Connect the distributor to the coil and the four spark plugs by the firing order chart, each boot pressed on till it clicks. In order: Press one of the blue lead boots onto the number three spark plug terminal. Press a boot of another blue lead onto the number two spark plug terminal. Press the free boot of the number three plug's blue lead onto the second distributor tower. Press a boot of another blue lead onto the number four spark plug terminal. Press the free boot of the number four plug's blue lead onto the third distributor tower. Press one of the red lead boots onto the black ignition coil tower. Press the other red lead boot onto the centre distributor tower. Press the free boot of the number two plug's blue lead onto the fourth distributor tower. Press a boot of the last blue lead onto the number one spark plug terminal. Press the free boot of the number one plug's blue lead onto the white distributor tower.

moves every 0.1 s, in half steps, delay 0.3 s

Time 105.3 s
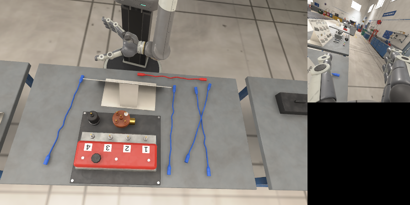C564 R458681417402507520517468593152t500408676i530590678m500590678r470590678e526593456

hold
Ri500503499r500503499
Ri500513494r500513494
Ri500520490r500520490
Ri500528482r500528482
Ri500522485r500522485
Ri500515489r500515489
Ri500508494r500508494
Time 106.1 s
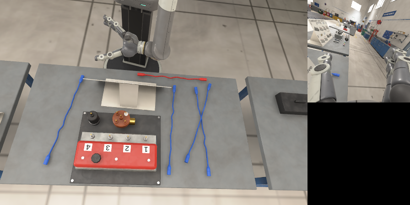C564 R458681417402507520517468593152t500408676i530609669m500590678r470609669e526593456

hold
Rt500501500m500499500
R506494502492502501500t500509500m500491500
R515484507480506501500t500512500m500488500
R525484510468512502500t500511500m500489500
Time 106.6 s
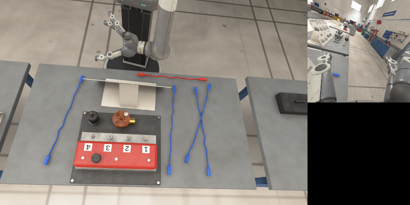C564 R458681417402507520517468593152t500407676i530624658m500590678r470624658e526593456

R533492514460516503500t500509499m500490499
R539502515452518505500t500508499m500489499
R543508517448520508500t500507500m500489500
R545512517446522508500t500507500m500488500
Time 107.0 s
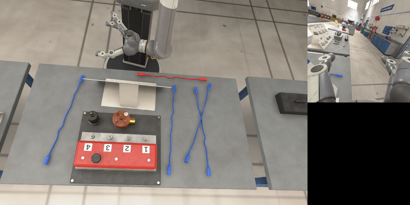C564 R462679419404510525523485596135t500419676i530623658m500577679r470623658e526591458

R545514517446522508500t500507500m500488500
R545516519446524508500t500508500m500488500
R547518519446524508500t500508500m500488500
R547518519447524510500t500508500m500488499
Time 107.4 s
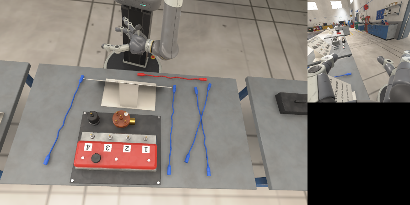C564 R472681423407516534537525589113t500427676i530623658m500564678r470623658e529591459

R549518519449524510500t500509499m500488494
R551520518449526510500t500509500m500488489
R551520518449528510500t500510500m500487484
R554520520451528511500t500510500m500489487
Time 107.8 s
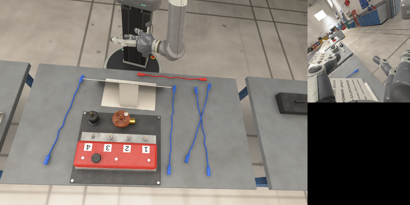C564 R482685427413525542548561563090t500436676i530623658m500549677r470623658e530591460

R558522520451528511500t500510499m500491492
R562522520449530512500t500511493m500497498
R564522522451530509500t500512488m500497500
R568522521453532509500t500512484
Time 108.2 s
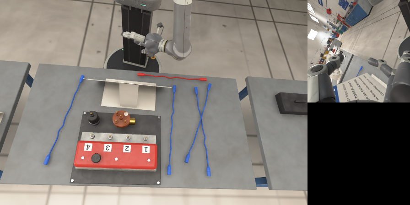C564 R495690431419535547550583524063t500446676i530623658m500533661r470623658e533591462

R576524521453534511500t500512487
R582524520453536511500t500508494
R588524520455536509500t500502503i500499500m500491496r500499500
R590524520457538509500t500495504i500501499m500500499r500501499
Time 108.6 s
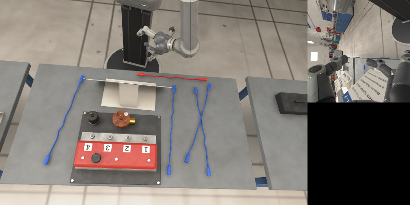C564 R510695436427546550542588480045t500461663i530623658m500529660r470623658e537591465

R591524518459542509500t500499499i500502498m500501501r500502498
R593524514461544509500t500502497m500504502
R589522512463546511500m500502501
R583520510465548510500
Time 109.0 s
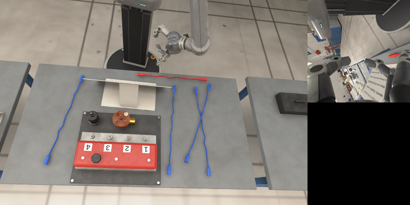C564 R530701440436558551523578441038t500464662i530620661m500525658r470620661e543593469

R579520509467548510500t500504498m500497499
R577520507469550510500t500502499i500504496m500501500r500504496
R575518505471550512500m500501500
R573518505473552512500e527516520
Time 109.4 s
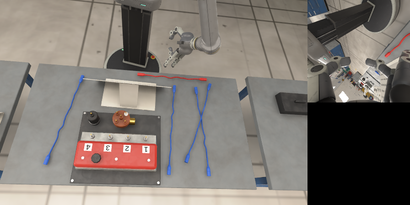C564 R550706443449567554492558419038t500467659i530621660m500529660r470621660e549596472

R570518503473552512500i500503497r500503497
R570516503475552512500
R570518503477554512500
R572518503479554512500
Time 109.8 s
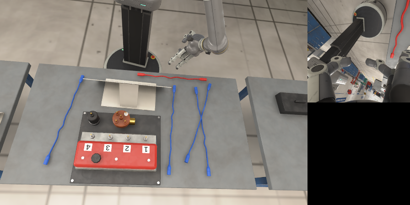C564 R567710444463575555454537419037t500468658i530621660m500529660r470621660e555600476

R573516505479554512500i500503497r500503497
R573516505481556511500
R574518503481556511500
R574520503483556511500i500503497r500503497
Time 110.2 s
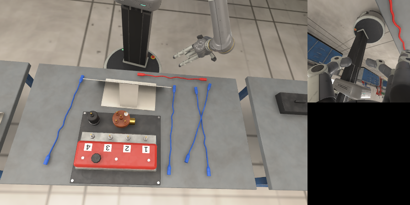C564 R583714445477581554422518440037t500469658i530621661m500529660r470621661e561604480

R576520503485558511500e530524534
R577522505487558511500i500503497r500503497
R581524504489556509500i500503497r500503497
R576528503491554509500i500503497r500503497
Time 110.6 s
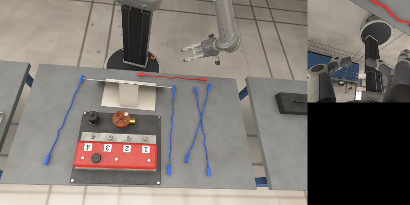C564 R601719445491586550403503477037t500469658i530619662m500529660r470619662e567609486

R570532503492552507500i500503497r500503497
R556538502494542504500
R540542501496530502500i500505496r500505496
R522534498498518500500
